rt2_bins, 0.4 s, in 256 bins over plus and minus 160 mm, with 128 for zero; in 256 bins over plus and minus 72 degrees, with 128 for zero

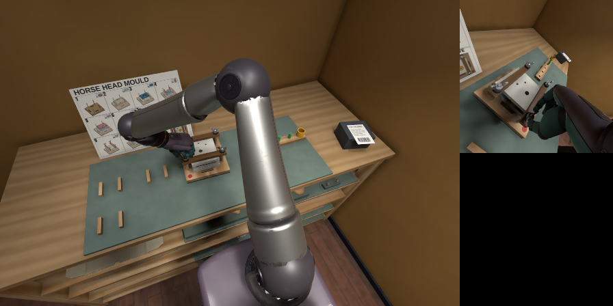R 520 134 136, -1 -1 -100, 13 -99 1, 8, tips 16 31 124, 15 63 125, 6 44 74, -10 40 66, -21 39 59. Base. Camera 15 131 751, 59 -20 -78, -32 -95 0

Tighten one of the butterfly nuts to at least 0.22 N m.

0 129 128 130 129 128 204 235 122 122 130 128 130 129 128 128 128 128 128 128 128 129 129 128 128 128
